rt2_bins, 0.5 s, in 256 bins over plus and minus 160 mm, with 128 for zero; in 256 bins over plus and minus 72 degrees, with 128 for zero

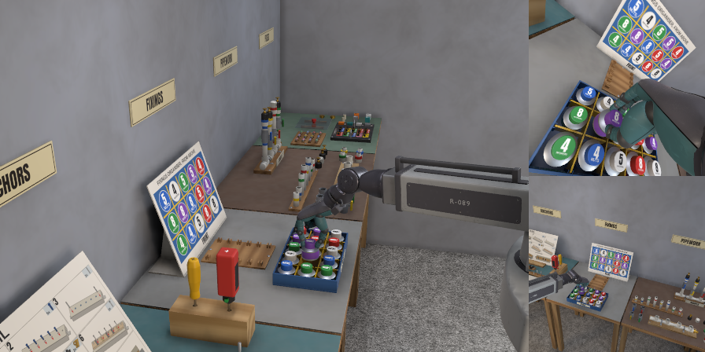R 636 -139 898, 0 0 -100, 100 -6 0, 25, tips 15 26 122, 24 65 123, 6 67 123, -8 29 64, -17 31 57. Base. Camera 228 1189 1639, 35 -86 -36, -93 -38 -1

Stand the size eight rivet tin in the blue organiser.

0 128 129 124 127 126 132 228 128 128 128 128 128 128 128 128 128 128 128 128 128 128 128 128 128 128
